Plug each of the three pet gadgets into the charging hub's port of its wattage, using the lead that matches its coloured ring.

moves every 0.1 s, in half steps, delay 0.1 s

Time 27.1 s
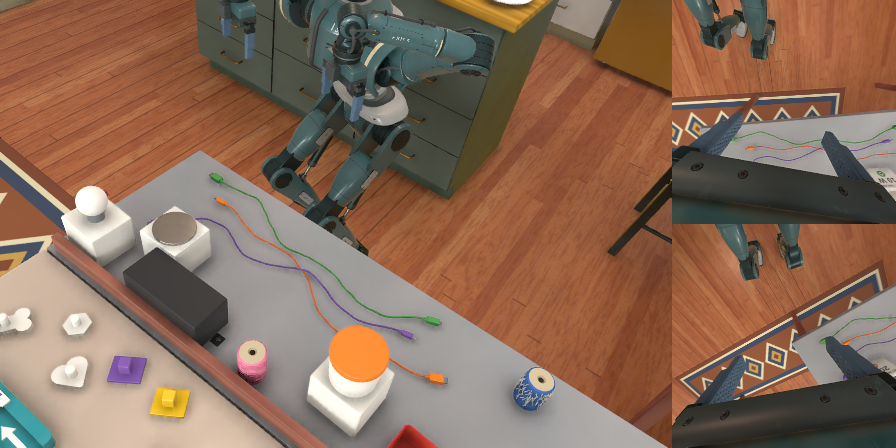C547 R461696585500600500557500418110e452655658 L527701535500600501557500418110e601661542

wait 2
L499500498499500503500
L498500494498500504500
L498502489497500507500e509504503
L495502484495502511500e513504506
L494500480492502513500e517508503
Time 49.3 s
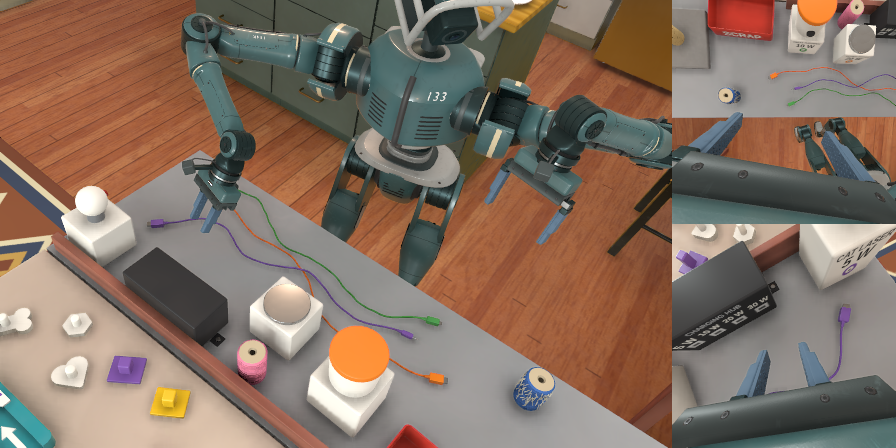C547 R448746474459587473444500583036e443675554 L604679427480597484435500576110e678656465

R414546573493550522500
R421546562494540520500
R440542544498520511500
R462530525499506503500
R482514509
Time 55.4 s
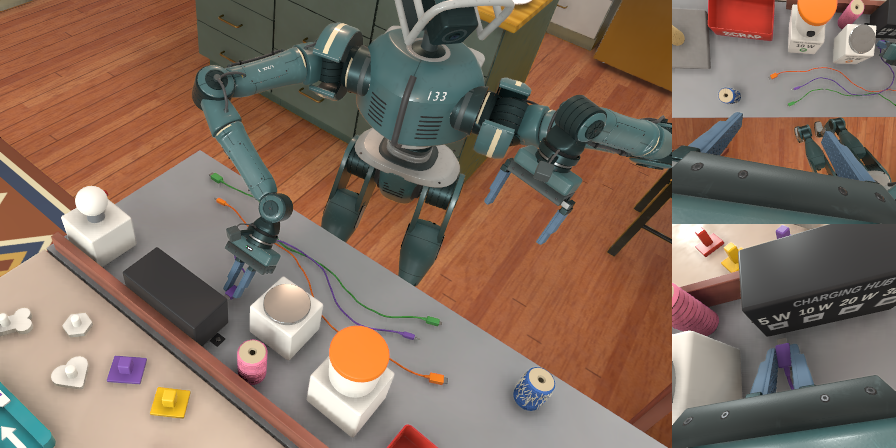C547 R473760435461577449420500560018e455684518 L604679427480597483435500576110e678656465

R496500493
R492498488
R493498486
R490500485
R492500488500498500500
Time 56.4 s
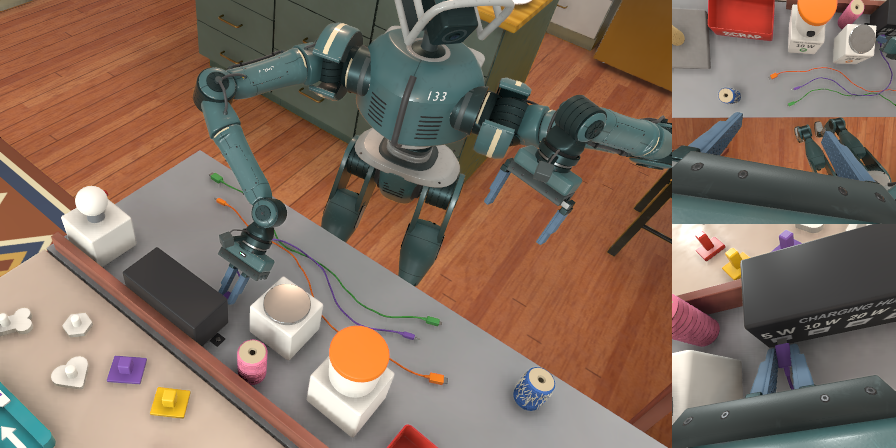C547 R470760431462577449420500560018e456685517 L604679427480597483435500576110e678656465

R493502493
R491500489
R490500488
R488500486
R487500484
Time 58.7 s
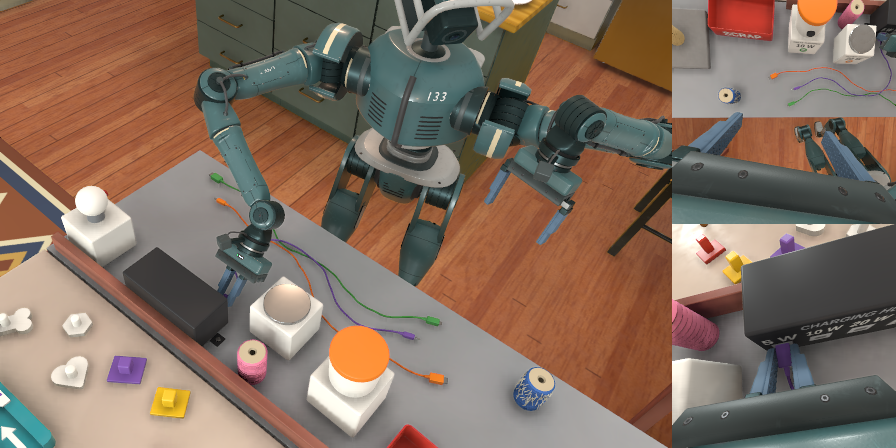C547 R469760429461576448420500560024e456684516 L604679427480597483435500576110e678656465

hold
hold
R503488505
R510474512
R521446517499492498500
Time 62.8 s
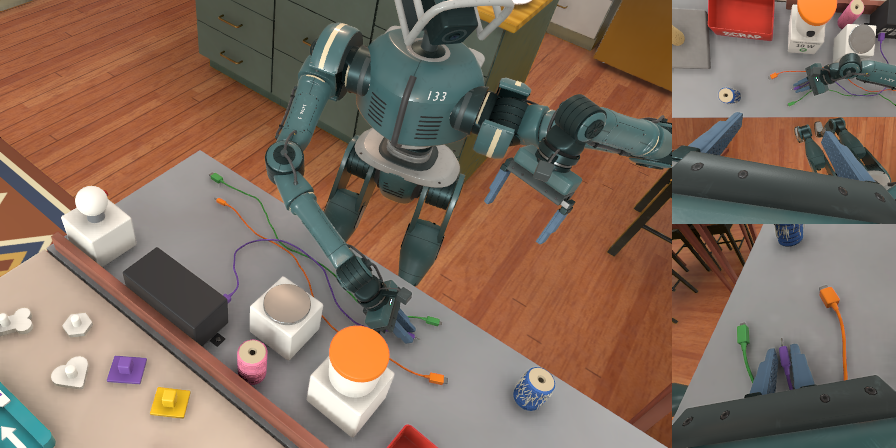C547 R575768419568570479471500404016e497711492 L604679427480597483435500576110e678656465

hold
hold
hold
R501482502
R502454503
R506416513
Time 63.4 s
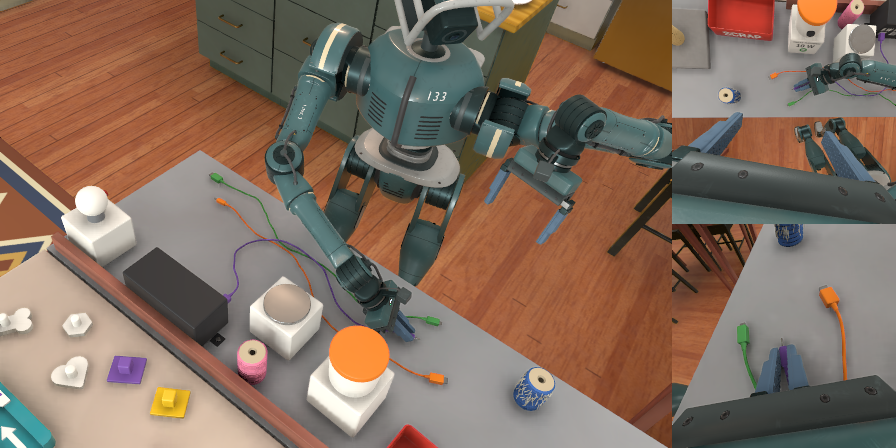C547 R575767419568570479471500404011e497711491 L604679427480597483435500576110e678656465

R510398527
R513410530
R513436527
R508466516
hold
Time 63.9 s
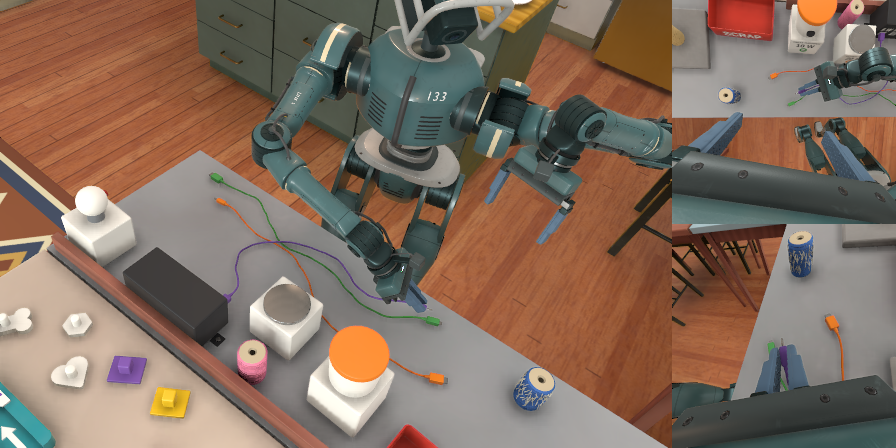C547 R578745425568571479471500404011e489697491 L604679427480597483435500576110e678656465

hold
R500500500
hold
hold
B500499493
B500496482
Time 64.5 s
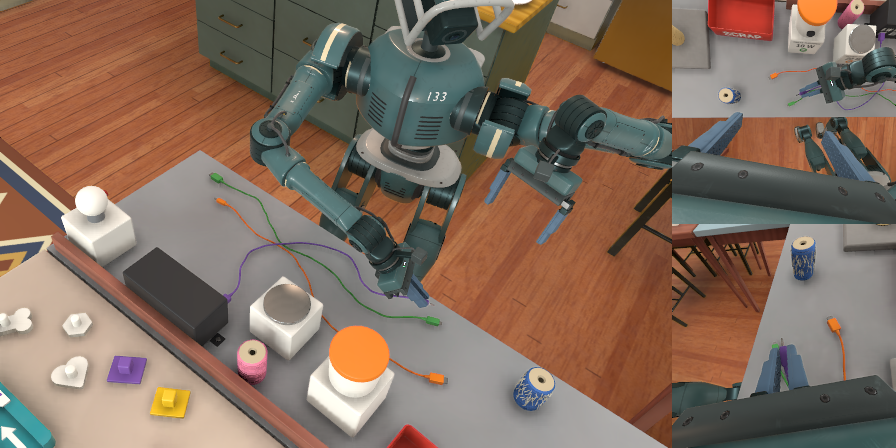C547 R578743426568570480471500404011e488696491 L604679427480597483435500576110e678656465

B500493469
B500491457
B500489446
B499487438
B499486431
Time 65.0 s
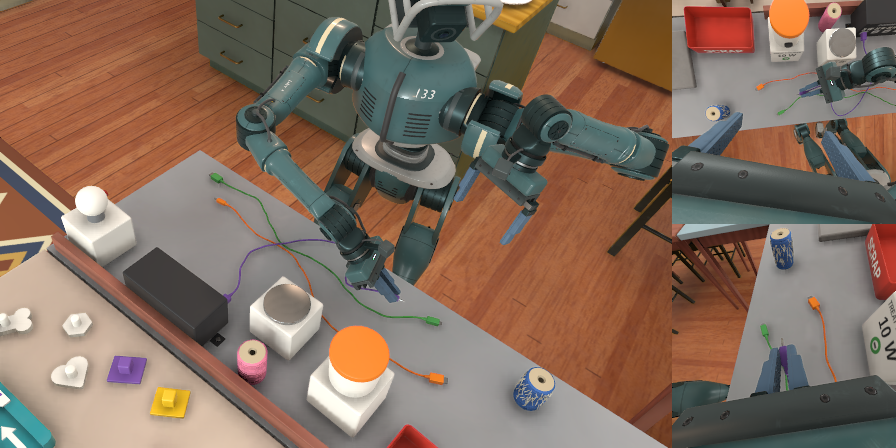C547 R559743428565571471459500409011e478696504 L585679426478597486445500584110e663656455

B499485426
B499484424
B499484425
B499485427
B499487432
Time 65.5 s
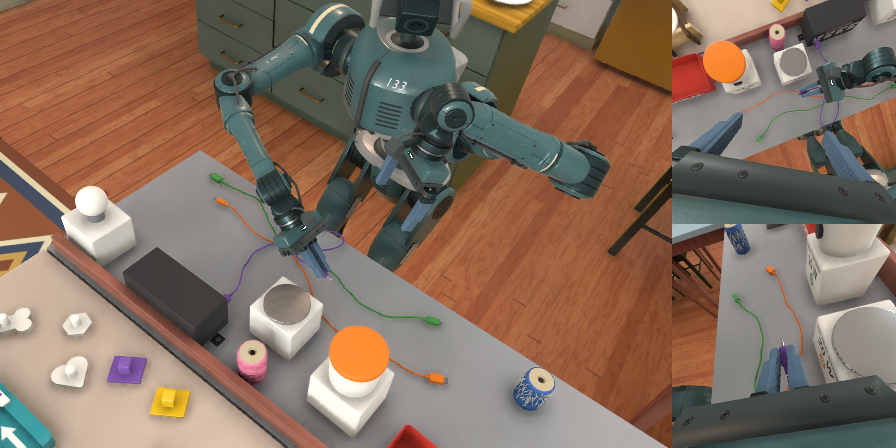C547 R519743443554570454436500423011e463696538 L544679433476597493470500595110e626656439

B499488439
B499489448
B500491458
B500494470
B500497483
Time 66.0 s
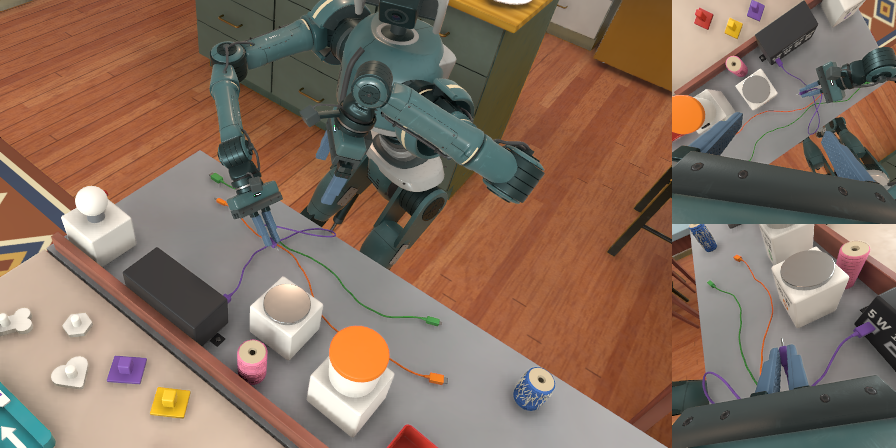C547 R492743461543570443421500439011e458696566 L514679446475597498492500600110e596656434

hold
hold
B500500500
hold
hold
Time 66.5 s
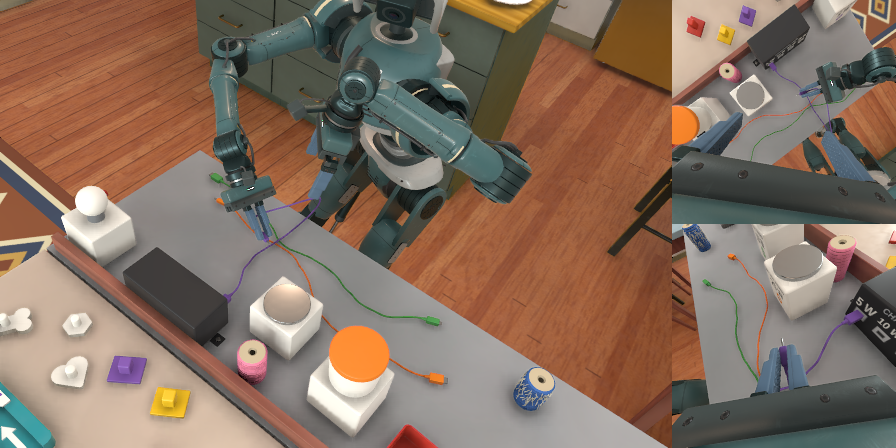C547 R489743464541570442419500442011e458696570 L510679448474597499495500600110e592656434

hold
hold
hold
R487502506500510500500 L482508505499500503500
R471504514500522500500 L456518510499500506496
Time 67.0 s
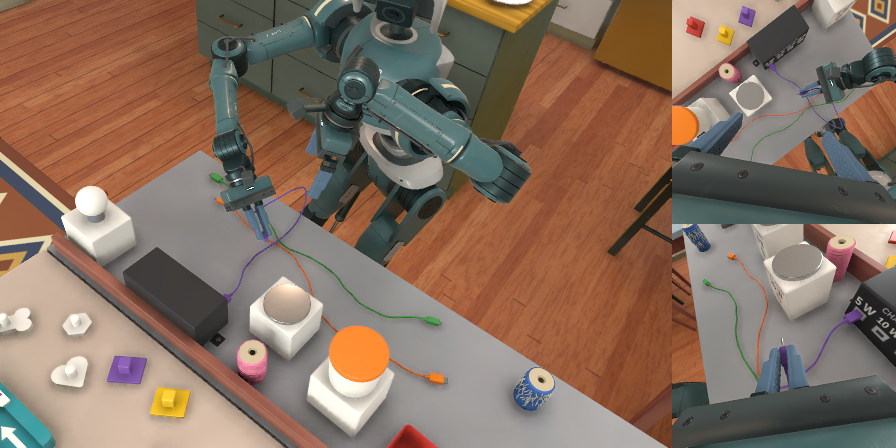C547 R489743464541570442419500442011e458696570 L510679448474597499495500600110e592656434

R452508525500536500500 L424532519499498510500
R434514531500550500500 L401542525499498517496
R428514533500556500500 L397546525500498522500
R429514535502556499500e485468536 L398544524498498523497e446492502
R426516537502560499500e488506539 L394544525498498523500e440490506
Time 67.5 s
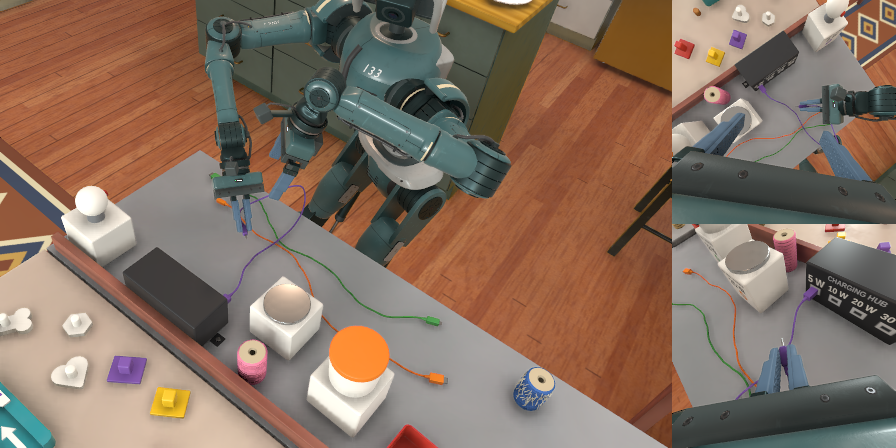C547 R475746470517570431403499475011e453686579 L490688453463593498494500600105e581654434

R416518539500566500500 L385548526498498523497e429494509
R410516538500570500500 L382550528499498524500e421500511
R409514536500572500500 L383550527499498524500
R408516535500568500500 L385550526497498524500
R406516536500562500500 L385550526497498524495
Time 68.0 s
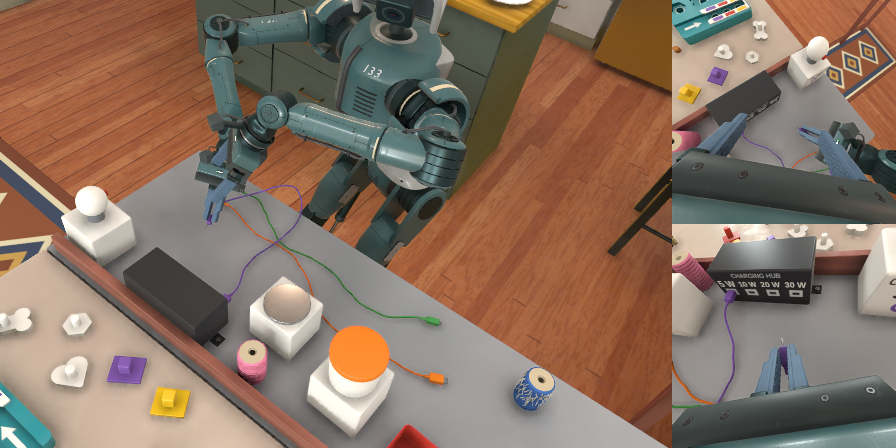C547 R453750481476571434406500535011e450692588 L460701461445583496492500600099e561653437

R408518535501542502500 L385550526498498526500
R409520533501520502500e496502519 L382550525498498526500
R410520531e494496528 L382550525498498526500
R411518528e495498522 L382552525498498526500
R415520520e499504513 L386552523498498523500
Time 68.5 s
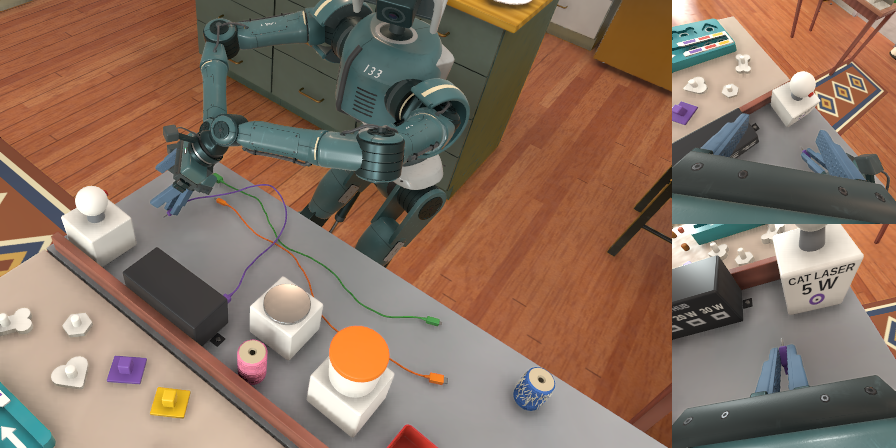C547 R428755490456571445422500563011e450696592 L428715468428569493490500600094e537660445

R418520511e502506499 L387552522497498521497
R433518501e504506488 L404542518497498517500
R454514492e505504478 L428532511498500508500
R477506491 L459518503
hold
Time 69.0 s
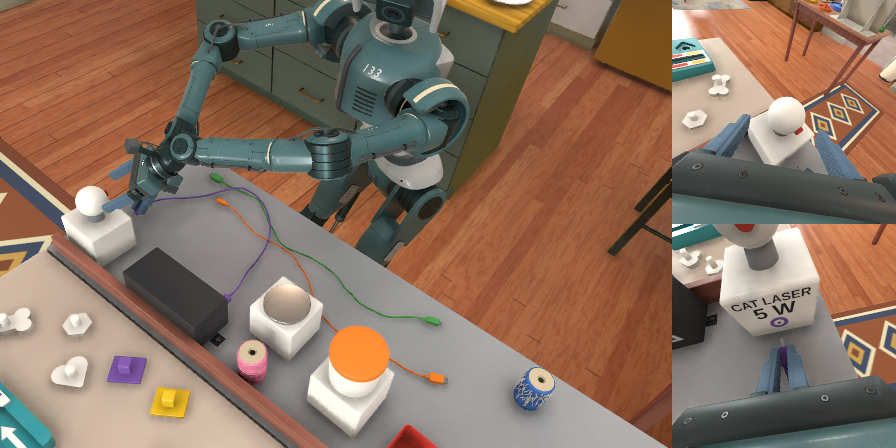C547 R408760492456571445422500563011e450697591 L402728473419558492490500599091e517675459

hold
hold
hold
hold
L490510499
R499500498 L480522499501498502500
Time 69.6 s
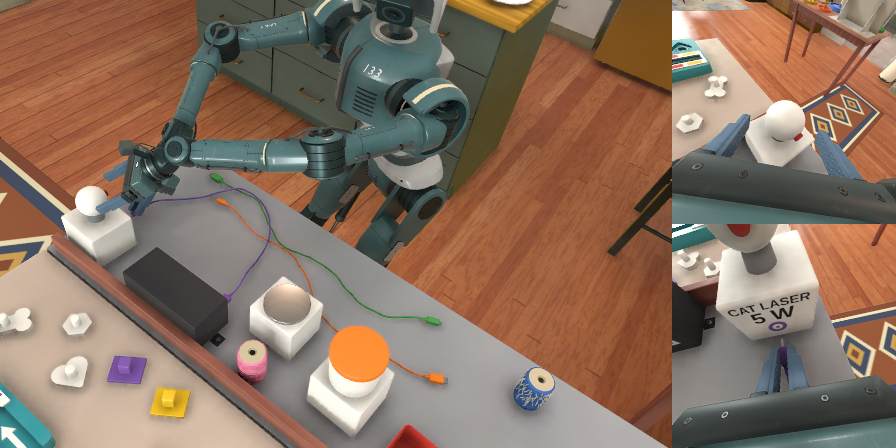C547 R407760491456571445422500563011e450697590 L400729473419558491490500599091e515676461

R498502497 L471528500
R498502497 L467526498
R499500496 L469524497
R499498496 L473520496500500500466
R498500494497502499500 L483510497
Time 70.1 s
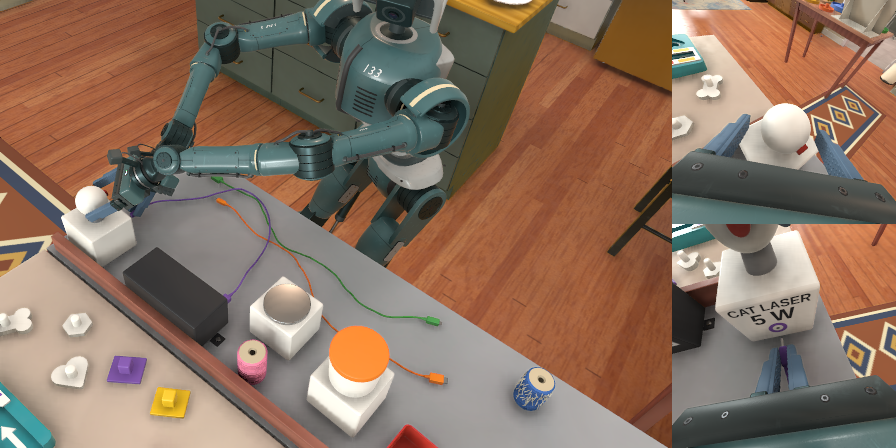C547 R407761491456571445422500563011e451698589 L393735473418557491489500599091e510684469

R497500495 L494502499
R498500494500500500500
hold
R498498497 L499500496
R498500497 L499502496
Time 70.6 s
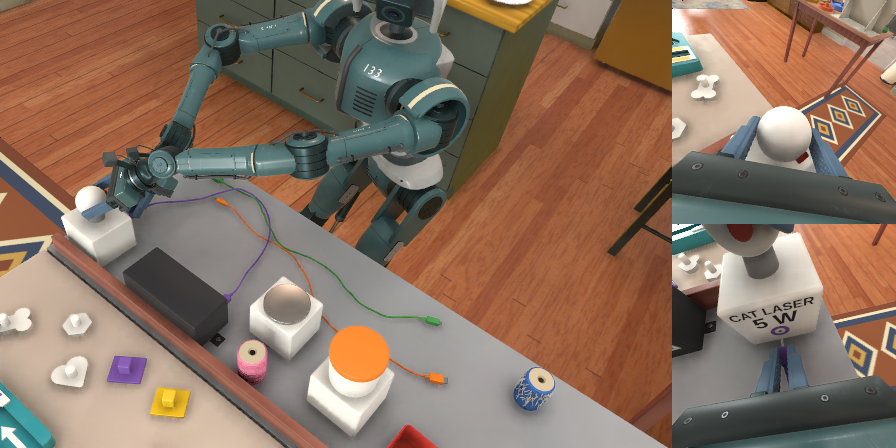C547 R407761489456571445422500563011e451698588 L391737473418557492489499599066e509687472

L499508496
L499516496
hold
R497502499
hold
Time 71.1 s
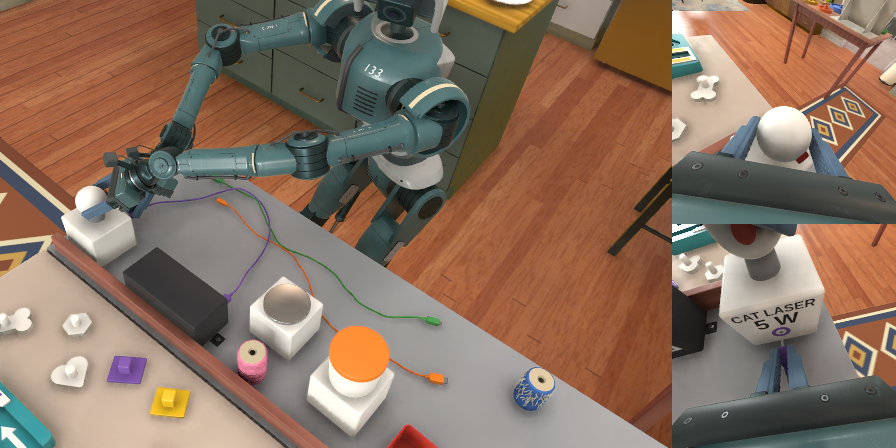C547 R407760489455570445422500563011e451698588 L391737473418556492489499599066e508688472

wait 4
R496504498
hold
R499504498
hold
hold
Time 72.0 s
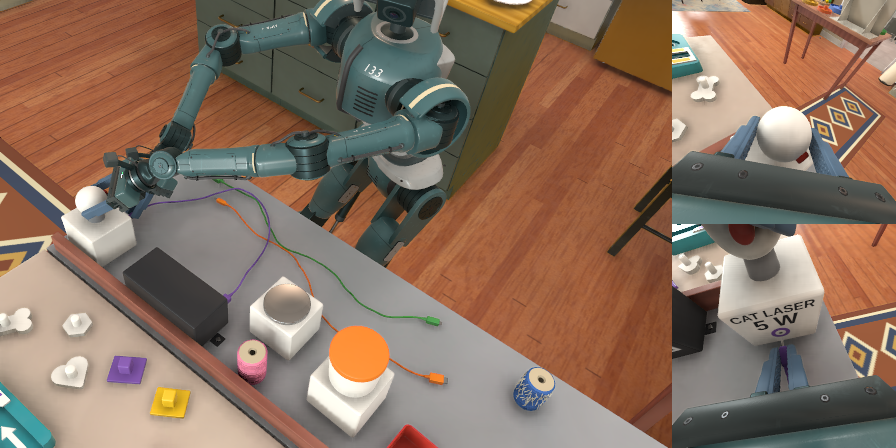C547 R406760489455570445422500563011e451698587 L391737473418556492489499599066e508688472

R495502496 L499520496
R493500493500502500500 L499522496
R494500492 L499524496
R494502492 L499526496
R493504493
R493506493
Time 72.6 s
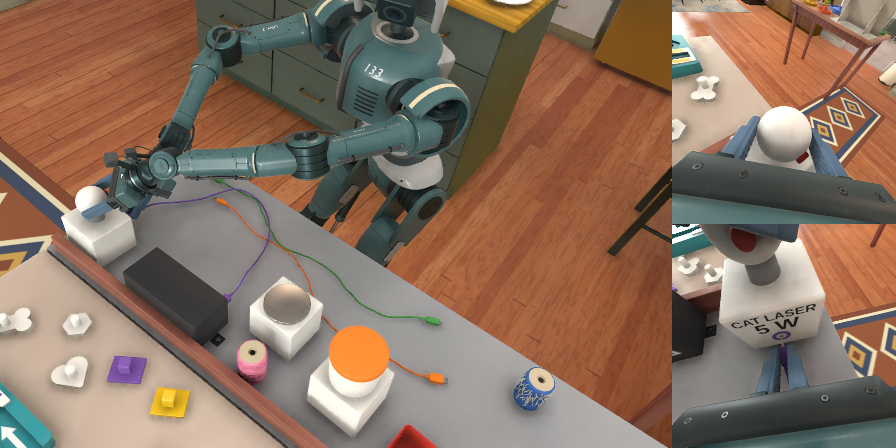C547 R406760488455570445423500564011e452698586 L391737473417556492489499599066e508688472

R491508494
R492506491
R490504488
R487500484
R486500486
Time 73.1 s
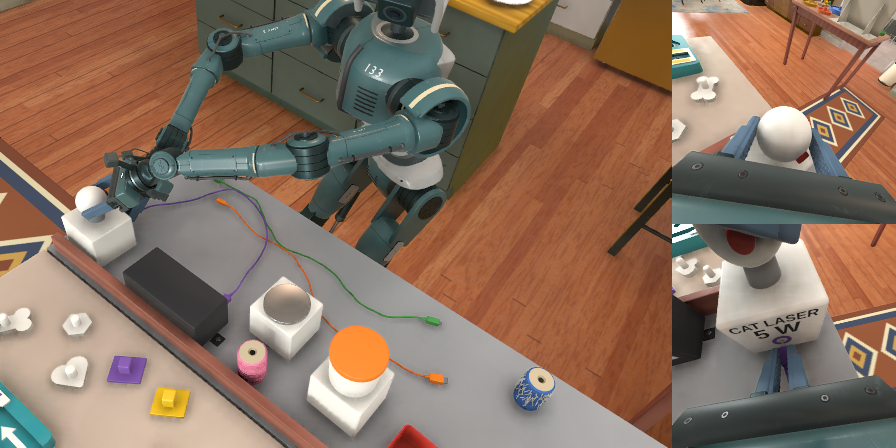C547 R404761486455571446423500564011e453699583 L391737473417556492489499599066e509688472

R485500484
R482500481
R482500481
R485500484
hold
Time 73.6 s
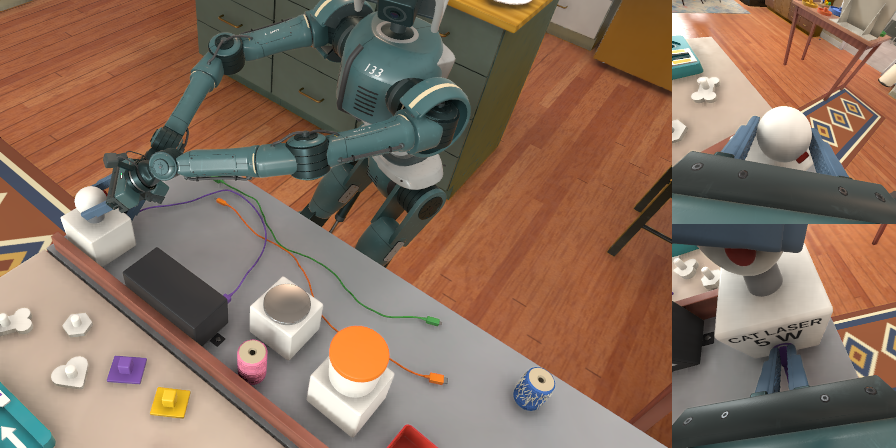C547 R402761484456572446423500564011e454699579 L390737473417555491489499599066e508688472

hold
R490502492
R494502494
R497502499
R501502502
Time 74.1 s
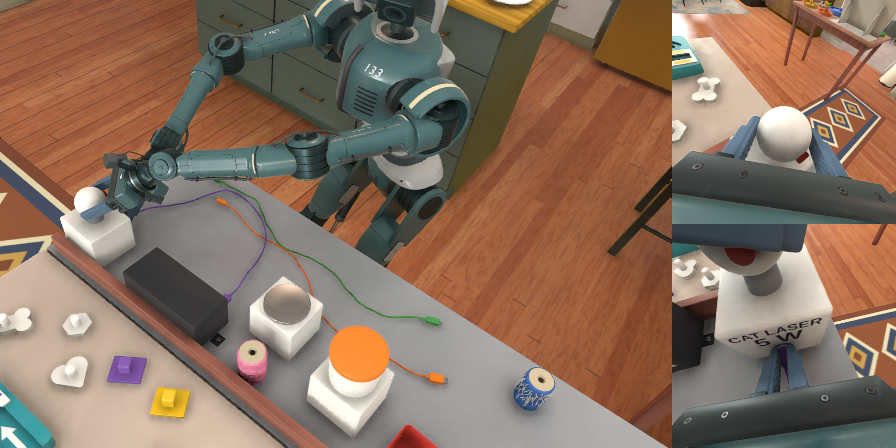C547 R402761484455571446423500564011e454700580 L390737473417555491489499599066e508688472

R501502502
hold
hold
R497502499 L497502499500500500500
hold
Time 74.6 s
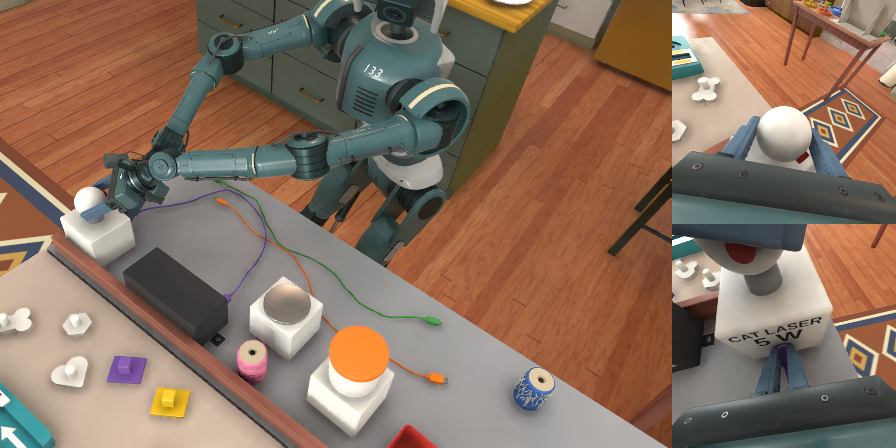C547 R402761484455570445423500564011e454700580 L390737473417555491489499599066e508688472

hold
hold
R500502500 L500502500
hold
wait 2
R498502501500500500514 L497502499500500500520
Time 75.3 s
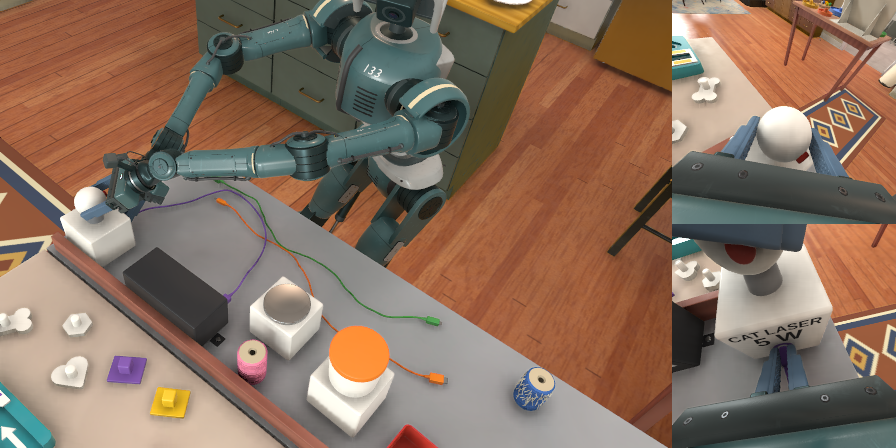C547 R402761484455570445423500564011e454699580 L390737473417555491489499599066e509687472

hold
hold
L501500502
R502500499
hold
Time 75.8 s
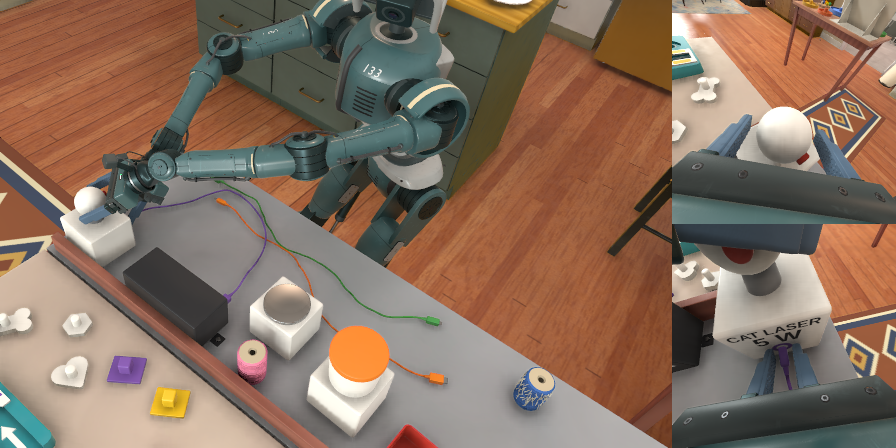C547 R402761484455570445423500564025e454700580 L390737473417555491489499599086e508688472

R501498502 L503502501
R504490507 L517504503499500496500
R512474514500502500500 L534498504
R522452522500512500500 L557476506501500497500
R538442528502526499500 L574454504501500497496
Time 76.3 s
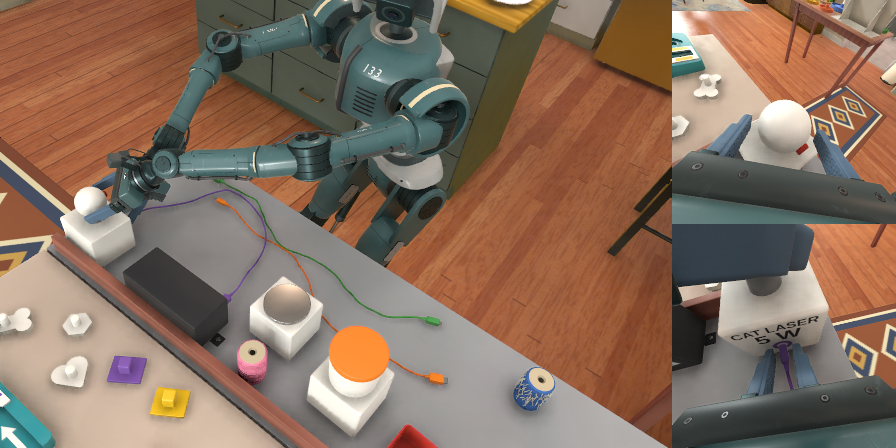C547 R403758485455570445423500564025e452698583 L394737473418557491489500599086e511684468

R571458532502548499500 L588440492
R600482535502568499500 L598440478500500500492
R612498536500580500500 L608456464e594454421
R617508540499584503500 L616474457502500499493
R619516542501584502500 L621488454
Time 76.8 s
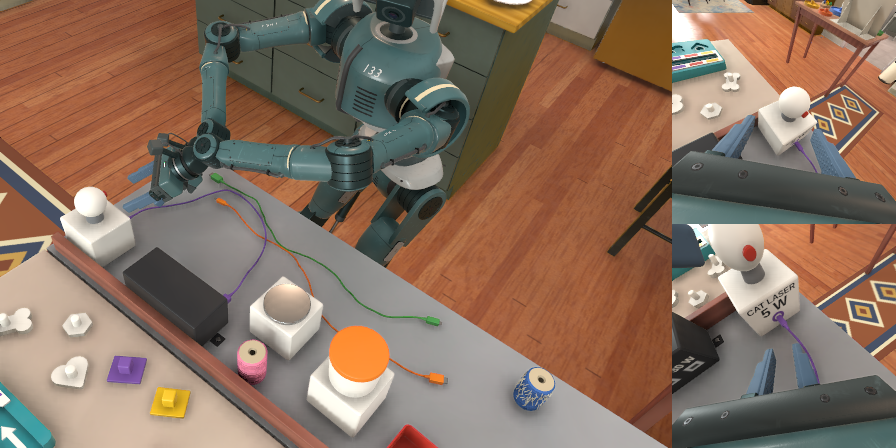C547 R424750494435571473462501593025e452694582 L418723469418557490488500599078e530669447

R619524542502584499500e550510405 L621492451500502500496
R616532545502584499500e554490407 L620498449
R606534548503578501500e552486420 L618504451499500498497
R579534544502554499500e535492451 L618510451
R551528534502528499500e518498476 L619510448500498500496
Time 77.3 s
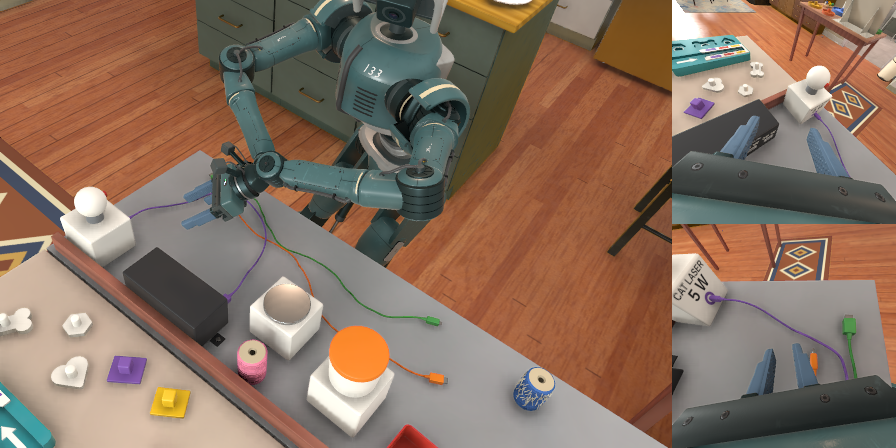C547 R454756506434571525536501593025e464696560 L451721456418557491489500599067e562669431

R526518521502512499500e508502490 L619514448502492499500
R510508508 L617516449501480497496
L617520449501456494500
L618522446503432491496
L621524444505418489500
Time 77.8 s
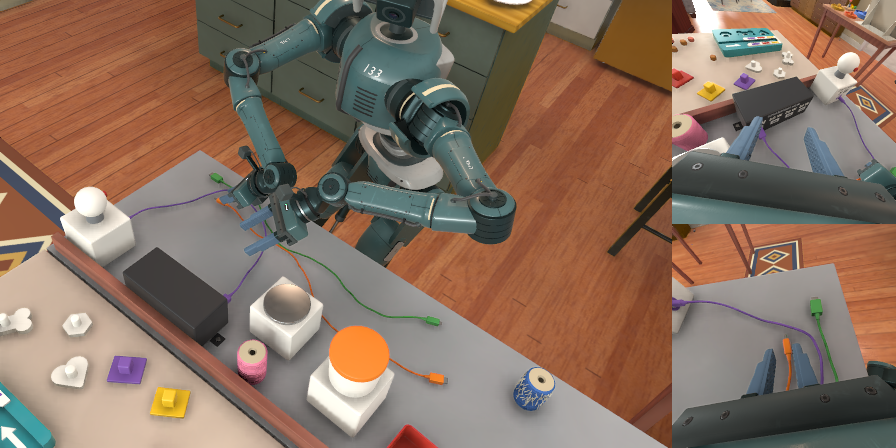C547 R461760511438571534548500588025e466696557 L483724442422558477472499596059e595678430

L621524444506412491496
L619526445507412493500
L617528444507414493497
L618530443507412493500
L619532445508410494496
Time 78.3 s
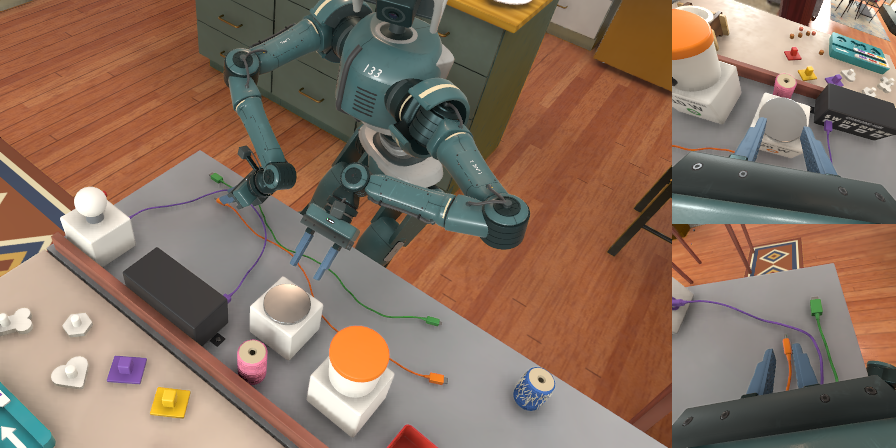C547 R461760511438571534548500588025e466696557 L515730428462565434413498548048e602683431

L619534448509412496500
L614536448511414498496
L614538448512414499500
L613540449510414501496
L608542453508418502500
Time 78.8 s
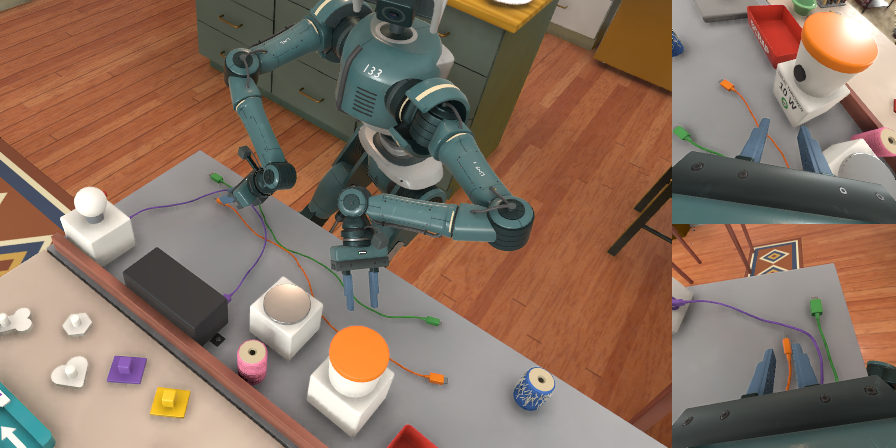C547 R461760511438571534548500588025e466696557 L546739414520571433405499470040e606685432

L602544454507422503500
L597550458506422506500
L591554459506426506500
L576554466505444504500
L557552474502466503500
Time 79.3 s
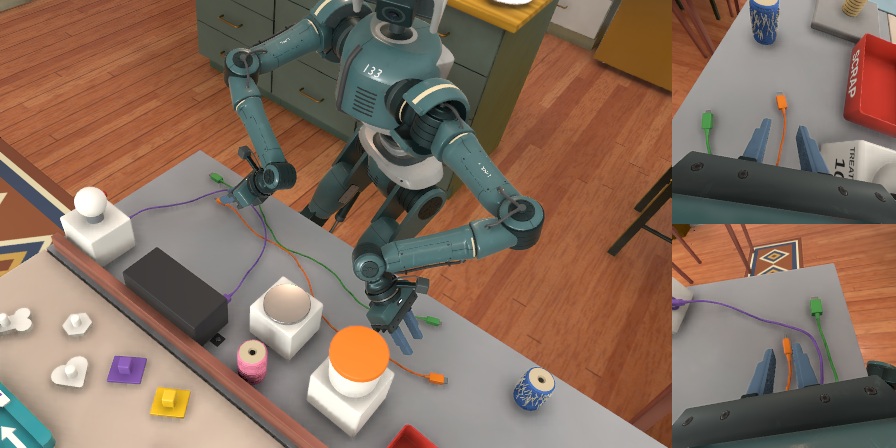C547 R461760511438571534548500588025e466696557 L573752402557576468451500413036e612686435

L537544483499484503500
L521534491
L508520497
hold
L499500498
